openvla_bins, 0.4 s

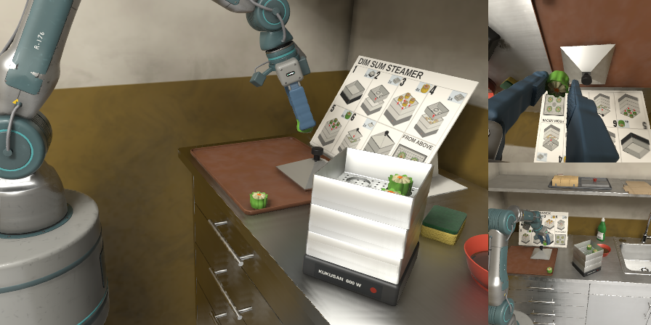R 137 -98 995, 36 86 37, -4 -38 92, 35. Camera 446, 2 -93 -37

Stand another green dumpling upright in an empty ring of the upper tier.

136 128 50 126 161 135 99
